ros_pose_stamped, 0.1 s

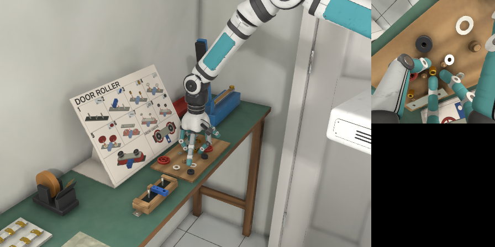R 633 176 15, 0 0 -100, 95 31 0, 23, tips 0 -20 147, 112 -36 129, 11 16 146, -12 16 147, -113 -36 129. Camera -153 959 665, 65 -61 -44, -68 -73 1
pose: {position: {x: 0.6334, y: 0.1761, z: 0.0149}, orientation: {x: -0.588, y: -0.809, z: 0.000, w: 0.002}}
gripper: {position: 0.0234}
thumb: {thumb_x: 0.0000, thumb_y: -0.0196, thumb_z: 0.1467}
index: {index_x: 0.1125, index_y: -0.0364, index_z: 0.1292}
middle: {middle_x: 0.0115, middle_y: 0.0161, middle_z: 0.1463}
ring: {ring_x: -0.0117, ring_y: 0.0159, ring_z: 0.1465}
little: {little_x: -0.1125, little_y: -0.0364, little_z: 0.1292}

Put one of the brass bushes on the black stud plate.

pose: {position: {x: 0.6336, y: 0.1757, z: 0.0150}, orientation: {x: -0.588, y: -0.809, z: -0.001, w: 0.001}}
gripper: {position: 0.0223}
thumb: {thumb_x: 0.0000, thumb_y: -0.0177, thumb_z: 0.1467}
index: {index_x: 0.1127, index_y: -0.0364, index_z: 0.1290}
middle: {middle_x: 0.0104, middle_y: 0.0151, middle_z: 0.1463}
ring: {ring_x: -0.0106, ring_y: 0.0144, ring_z: 0.1465}
little: {little_x: -0.1127, little_y: -0.0364, little_z: 0.1290}
